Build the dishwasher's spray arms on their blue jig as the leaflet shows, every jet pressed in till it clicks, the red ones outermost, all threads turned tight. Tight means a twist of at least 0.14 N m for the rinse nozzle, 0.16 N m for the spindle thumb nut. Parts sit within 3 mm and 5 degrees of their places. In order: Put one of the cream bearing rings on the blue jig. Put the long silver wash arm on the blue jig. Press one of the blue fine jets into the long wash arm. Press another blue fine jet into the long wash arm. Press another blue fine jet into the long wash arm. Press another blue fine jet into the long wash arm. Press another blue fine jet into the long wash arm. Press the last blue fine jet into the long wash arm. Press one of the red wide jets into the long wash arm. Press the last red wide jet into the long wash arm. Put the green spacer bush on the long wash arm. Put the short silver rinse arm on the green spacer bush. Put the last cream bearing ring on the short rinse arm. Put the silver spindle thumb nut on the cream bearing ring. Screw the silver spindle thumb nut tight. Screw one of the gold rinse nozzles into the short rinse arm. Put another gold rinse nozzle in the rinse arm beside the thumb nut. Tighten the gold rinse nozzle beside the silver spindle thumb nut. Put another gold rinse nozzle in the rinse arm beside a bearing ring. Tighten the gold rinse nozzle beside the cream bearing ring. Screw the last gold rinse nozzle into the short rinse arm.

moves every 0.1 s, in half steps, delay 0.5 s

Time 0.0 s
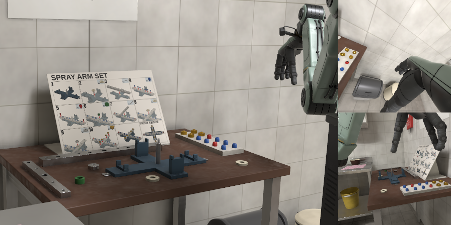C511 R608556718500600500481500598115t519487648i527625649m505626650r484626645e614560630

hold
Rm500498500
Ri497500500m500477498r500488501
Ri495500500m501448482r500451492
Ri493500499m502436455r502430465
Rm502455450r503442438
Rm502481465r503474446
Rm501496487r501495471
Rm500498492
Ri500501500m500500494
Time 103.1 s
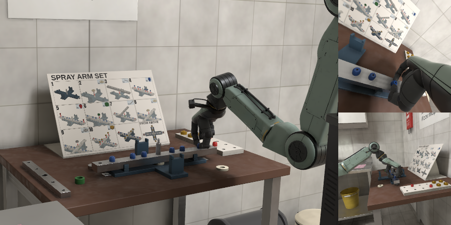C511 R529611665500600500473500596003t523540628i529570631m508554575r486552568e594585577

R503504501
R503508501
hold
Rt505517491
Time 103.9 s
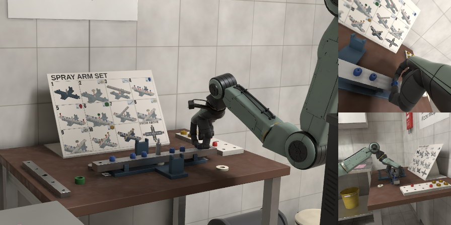C511 R529611665500600500472500596003t521540628i527570631m508554575r486552568e594585577

Rt500499500i500501500
hold
Rt500499500i500501500
Ri500501500
Rt500494502i500505500m500500501r500500501
Rt501493500i499509499m500499506r500498505
Rt501496500i497507499m500498509r500499506
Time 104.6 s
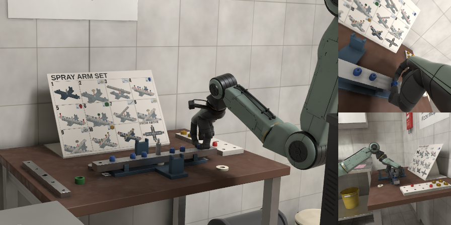C511 R529611665500600500472500596006t521538628i527571631m508554575r486552568e594585577

Rt501501499i497503499m500498509r500499506
Ri498499500m499500507r500499506
Rm499501505r500498505
R501488502t500501500m500501503r500498504
R504470507
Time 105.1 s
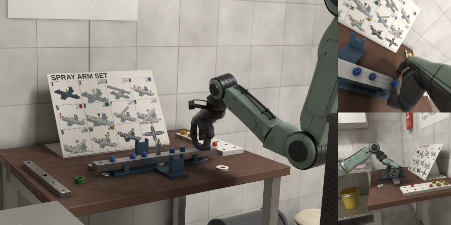C511 R529612665500600500472500596015t521532629i526578631m508553579r487551571e594585577

R513466529m500500501
R530476566
R543486590
R545490598
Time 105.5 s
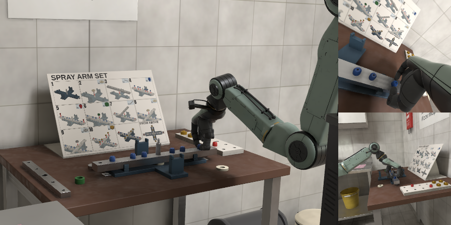C511 R529611665500600500472500596013t522533628i524579630m508552588r487549578e594585577

R544488597
R542486593
R535494574
R522510547
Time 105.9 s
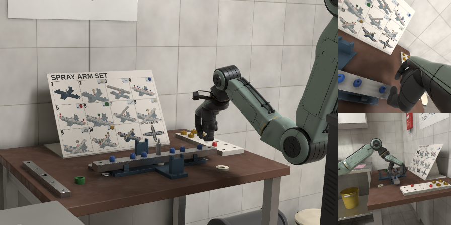C511 R534605675500600500472500596013t522534628i524579630m508552589r487548579e592584582

R509514522
R503508505
R500500500
hold
